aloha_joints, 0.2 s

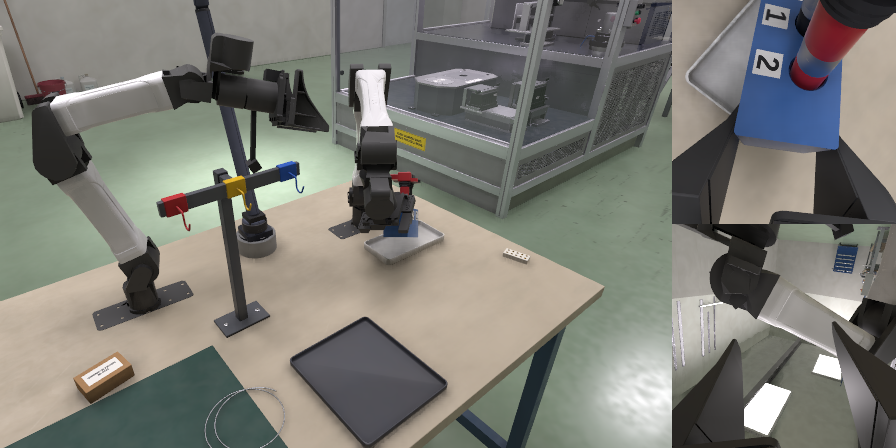R joints 73 -18 99 24 91 -19, 192 73 1208, 30 92 -24, -92 22 -31, 75. L joints 33 -1 115 80 108 -19, 236 264 958, -2 39 -92, 81 54 21, 60. Camera 920 -380 1493, -71 49 -51, 57 82 -1
[0.578, -0.018, 2.012, 1.390, 1.887, -0.327, 0.80, 1.274, -0.320, 1.720, 0.411, 1.592, -0.323, 1.00]

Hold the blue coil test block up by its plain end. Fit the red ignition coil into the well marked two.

[0.643, 0.011, 2.090, 1.383, 1.963, -0.421, 0.66, 1.274, -0.320, 1.720, 0.411, 1.592, -0.323, 1.00]
